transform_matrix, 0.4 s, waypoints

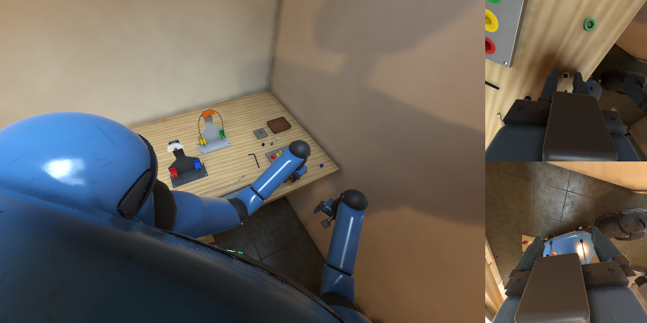R 490 -148 772, 5 1 -100, -17 -99 -2, 94. L 564 67 829, 14 -4 -99, -28 -96 0, 32. Camera 91 38 1545, 49 30 -82, 53 -85 0
right matrix: 0.984 -0.170 0.054 0.490 -0.171 -0.985 0.006 -0.148 0.052 -0.016 -0.999 0.772; gripper: 0.094
left matrix: 0.951 -0.277 0.136 0.564 -0.274 -0.961 -0.041 0.067 0.142 0.002 -0.990 0.829; gripper: 0.032

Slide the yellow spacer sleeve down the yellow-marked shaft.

left matrix: 0.951 -0.277 0.137 0.564 -0.274 -0.961 -0.042 0.067 0.144 0.002 -0.990 0.817
